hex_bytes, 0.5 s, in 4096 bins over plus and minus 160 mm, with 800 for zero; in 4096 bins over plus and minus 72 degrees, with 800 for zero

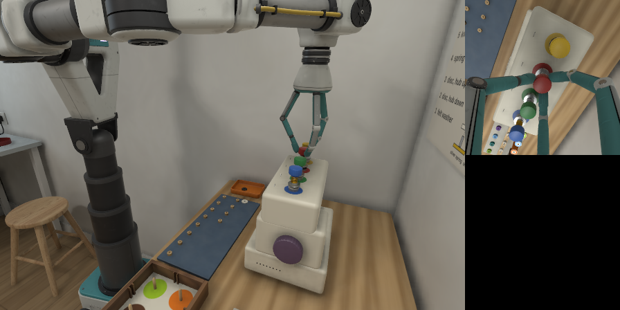R 183 213 583, 0 100 0, 87 0 -49, 22, tips 0 -18 199, 16 8 199, -13 9 199. Base. Camera 500, 0 36 93, 100 -1 0

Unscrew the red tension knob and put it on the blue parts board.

8028047F37FE803572F6A8008008007F881580D7E77FE804800800800
